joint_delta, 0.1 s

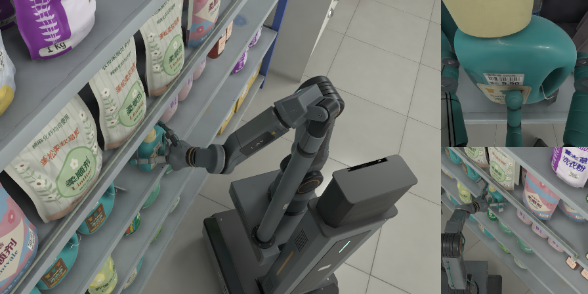R joints -89 4 128 97 -43 72, 219 478 45, 61 61 -50, 43 -79 -44, 127, tips 0 -97 140, 83 49 139, 18 -11 95. Torso joints 249. Camera -496 648 1122, 51 -29 -81, -34 -93 12

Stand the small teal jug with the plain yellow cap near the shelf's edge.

R483481515519487496499t500500500i500500500m500500500
